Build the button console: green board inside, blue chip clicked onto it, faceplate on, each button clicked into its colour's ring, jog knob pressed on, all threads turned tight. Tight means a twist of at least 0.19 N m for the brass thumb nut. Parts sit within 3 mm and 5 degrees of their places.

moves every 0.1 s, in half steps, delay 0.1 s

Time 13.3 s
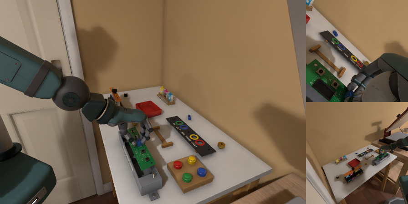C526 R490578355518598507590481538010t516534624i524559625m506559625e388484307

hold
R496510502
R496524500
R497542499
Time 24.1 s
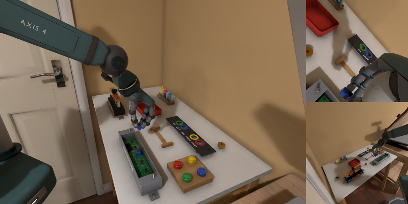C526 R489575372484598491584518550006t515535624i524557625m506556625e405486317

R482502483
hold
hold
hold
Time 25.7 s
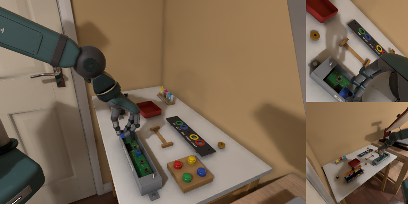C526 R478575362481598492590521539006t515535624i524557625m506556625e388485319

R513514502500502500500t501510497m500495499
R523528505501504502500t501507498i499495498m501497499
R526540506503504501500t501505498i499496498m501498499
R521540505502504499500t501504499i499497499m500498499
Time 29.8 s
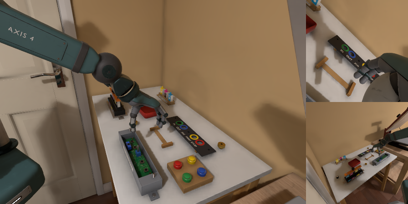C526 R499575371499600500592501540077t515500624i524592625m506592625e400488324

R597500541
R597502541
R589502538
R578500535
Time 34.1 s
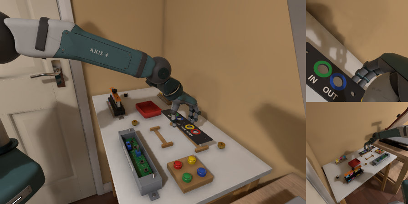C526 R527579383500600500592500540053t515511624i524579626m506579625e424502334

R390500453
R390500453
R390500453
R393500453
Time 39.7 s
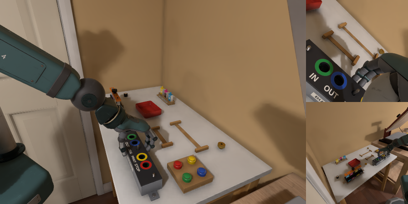C526 R489586354500600500592500539059t515508624i524583626m507583625e396484311

R500486500t500497500
R500472500
R500460500t500501500
R500456500
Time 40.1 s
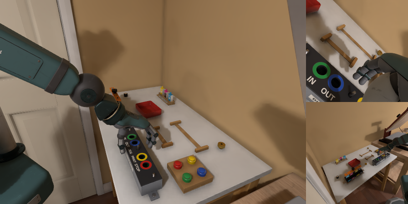C526 R489583355500600500592500539070t515504624i524589626m507588625e395484311

R500470500
hold
hold
hold
hold
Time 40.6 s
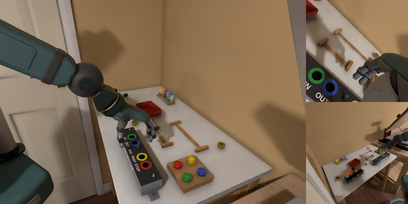C526 R489578355500600500592500539069t515505624i524589626m507589625e392484309

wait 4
R500494500t500512500i499489500m500488500
R504486498500502500500
R524482485500506500500t500512500i500489500m500488500
R547484470500512500500t500510500i500489500m500493500
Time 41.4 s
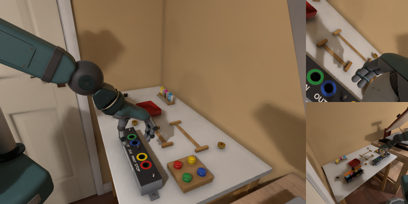C526 R489576354500600500592500538050t515514624i523579626m507579626e391484309

R569490456500516500500t500508500i500495500m500495500
R581496445500518500500t500502500i500494500m500495500
R587500442500518500500t500503500m500496500
R587502442500516500500t500502499i500496499m500498499
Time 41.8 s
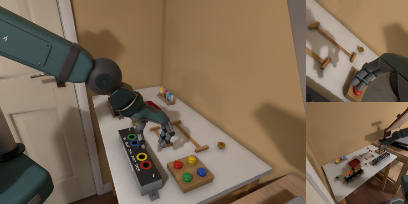C526 R504574345499600500596501528035t515522625i524572626m507572626e399485311

R580500445499514498500t500502500i500499500m500499500
R570500448499512498500
R559500457499510498500
R547500465499508498500
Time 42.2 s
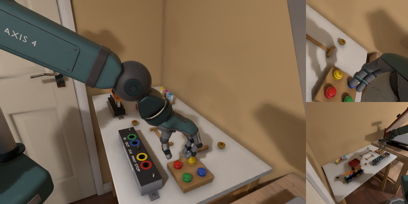C526 R519574335499600500598501518032t515523624i524570626m507570625e411487312

R527500479
hold
hold
hold
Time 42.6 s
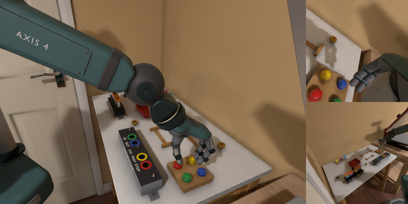C526 R524575332500600500599500516032t515523624i524570626m507570626e415489311

hold
R499508498
R499518498500502500500
R502532499
R502540499
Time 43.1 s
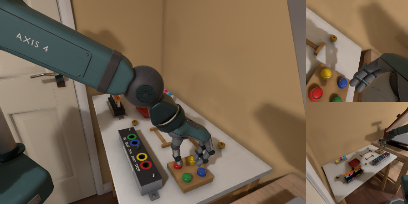C526 R524576332500600500599500515032t515523624i524570626m507570626e416489311

R500546500500500500500
R500546500
R500538500
R500528500
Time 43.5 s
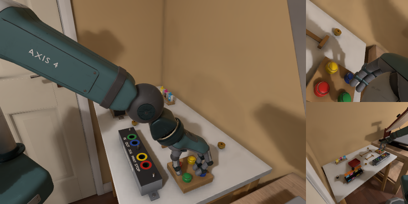C526 R524585332500600500599500515032t515523624i524570626m507570626e420491312

R497516499
hold
hold
hold
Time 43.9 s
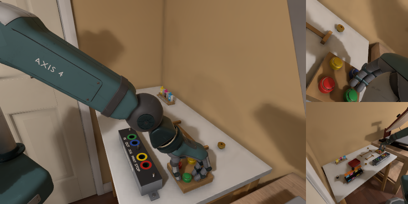C526 R524589332500600500599500515032t515523624i524570626m507570625e421491312

Rt500505500i500494500m500494500
hold
Rt500505500i500493500
Rt499500500i500493500m500494500
Rt500499500i500493500m500494500
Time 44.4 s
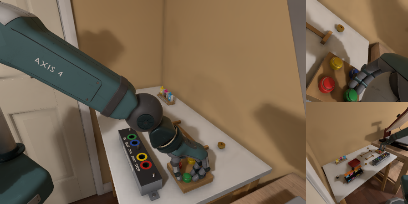C526 R524589332500600500599500515024t515526625i524565626m506565626e421491312

Ri500493500m500494500
Ri500492499m500500499
Rt500507498i499496498m500497498
Rt501512497i498494497m500495497
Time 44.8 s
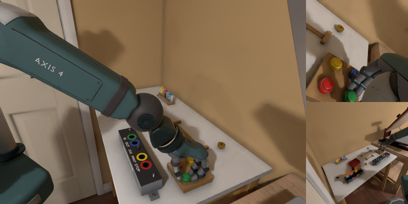C526 R524588332500600500599500515021t515525625i525560627m507561626e421491312

Rt501516496i498493497m499493497
R499498498i498492497
R499474498t501513497
R496446502
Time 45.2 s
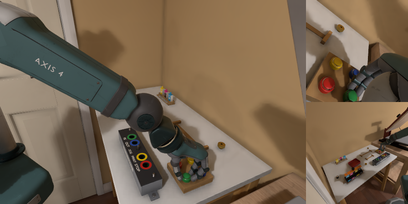C526 R524589332500600500599500515018t515528624i524560626m506560625e421491312

R480426518500496500500m500494498
R462430539500490500500
R441454559500486500500
R427480571500482500500
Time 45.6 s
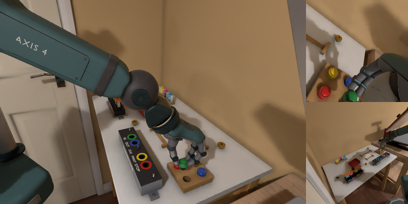C526 R520576335500600500598500518018t515527624i524560626m506560625e413488312

R419494578501480502500
R417496581501478502500
R416496584501476502500
R418496583500476500500
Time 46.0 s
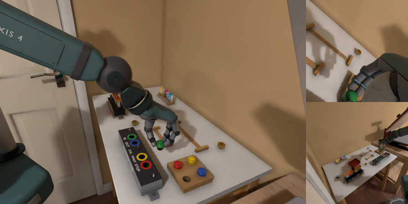C526 R505573350500600500595500531018t515527624i524560626m506560625e402485312

R424496578501478502500
R430496572501478502500
R440498562501482502500
R453498548501486502500
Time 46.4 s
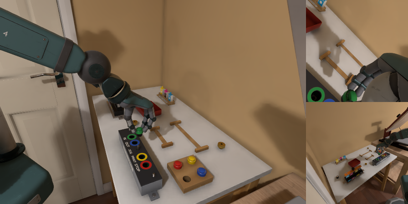C526 R489572364500600500589500546018t515527624i524560626m506560625e394484311

R472500529501492502500
hold
hold
hold
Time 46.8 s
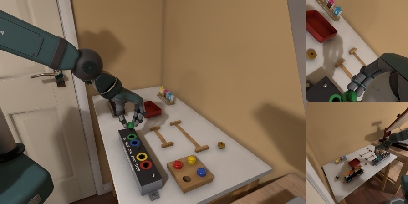C526 R483572371500600500585501552018t515527624i524560626m506560625e392484310

hold
hold
R501508502
R501516502
R502526504
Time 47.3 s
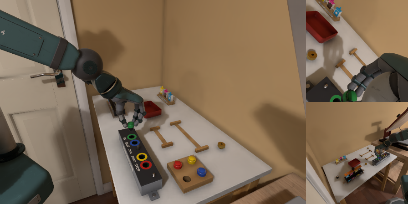C526 R483573371499600500585501552018t515527624i524560626m506560625e392484311

R501534502
R500536500
R500532500
R500526500
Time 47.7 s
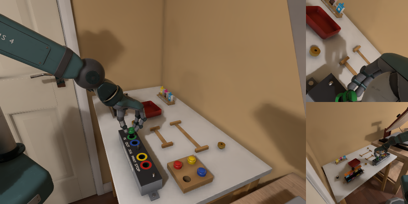C526 R483579371499600500585501552018t515527624i524560626m506560625e395484312

R500518500
R500510500
Rt500514496
hold
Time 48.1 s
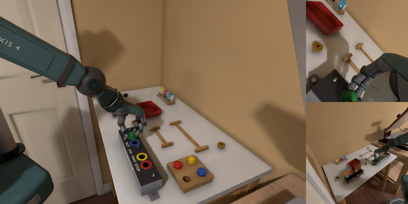C526 R484583371499600500585501552018t515527624i524560625m506560625e397485314

hold
Rt501507499i500496499m500497499
R500500500501500497500t501500500i500501500m500499500
Rt501498500i500502500m500502500
